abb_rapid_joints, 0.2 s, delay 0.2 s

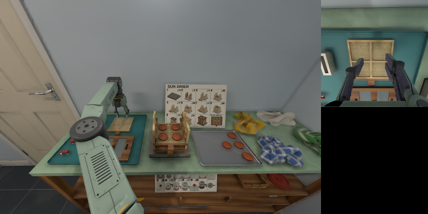R joints -45 99 88 45 85 98 1, 860 257 68, 0 0 -100, -3 -100 0, 57. Torso joints 611. Base. Camera 246 -1 541, 84 -2 -55, -2 -100 0
MoveAbsJ [-45.0,98.6,87.9,45.4,85.2,97.5,0.8], vmax, fine, tool0;
g_MoveTo 57.1;
Set_torso [611.2];
Set_base [0.0,0.0,0.0];

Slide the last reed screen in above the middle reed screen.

MoveAbsJ [-45.1,98.7,87.9,45.6,85.2,97.5,0.7], vmax, fine, tool0;
Set_base [19.8,16.9,0.0];
